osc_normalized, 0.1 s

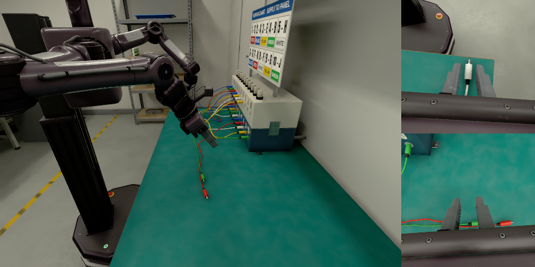R 401 -415 140, 57 -10 -82, -18 -98 0, 23. L 414 262 42, -55 17 -82, 30 95 -1, 23. Base. Camera 189 -916 449, 29 84 -46, 94 -34 -2

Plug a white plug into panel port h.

[0.000, 0.000, 0.000, 0.000, 0.000, 0.000, 0.57, 0.000, -0.001, -0.043, 0.000, 0.000, 0.000, 0.57, 0.000, 0.000, 0.000]
